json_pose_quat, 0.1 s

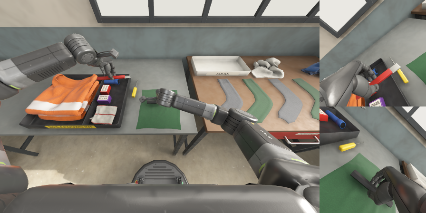R 502 4 23, 9 1 -100, 99 9 9, 14, tips 15 34 123, 19 64 125, 4 63 124, -13 61 121, -28 63 110. L 564 262 177, 0 0 -100, -100 -5 0, 12, tips 15 -32 125, 21 -59 125, 4 -59 125, -12 -58 121, -28 -57 109. Base. Head 0 52. Camera 92 2 559, 57 0 -82, 0 -100 0
{"right": {"position": [0.502, 0.004, 0.023], "rotation": [0.028, 0.672, 0.739, 0.034], "gripper": 0.014, "thumb": [0.015, 0.034, 0.123], "index": [0.019, 0.064, 0.125], "middle": [0.004, 0.063, 0.124], "ring": [-0.013, 0.061, 0.121], "little": [-0.028, 0.063, 0.110]}, "left": {"position": [0.564, 0.262, 0.177], "rotation": [0.001, 0.725, -0.689, -0.001], "gripper": 0.012, "thumb": [0.015, -0.032, 0.125], "index": [0.021, -0.059, 0.125], "middle": [0.004, -0.059, 0.125], "ring": [-0.012, -0.058, 0.121], "little": [-0.028, -0.057, 0.109]}, "base": [0.000, 0.000, 0.000], "head": [0.002, 0.908]}

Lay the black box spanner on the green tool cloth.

{"right": {"position": [0.502, 0.004, 0.019], "gripper": 0.000, "thumb": [0.017, 0.069, 0.106], "index": [0.020, 0.036, 0.112], "middle": [0.005, 0.052, 0.119], "ring": [-0.012, 0.055, 0.119]}, "left": {"gripper": 0.000, "thumb": [0.017, -0.060, 0.114], "index": [0.020, -0.041, 0.118], "middle": [0.004, -0.054, 0.123], "ring": [-0.012, -0.054, 0.120]}}
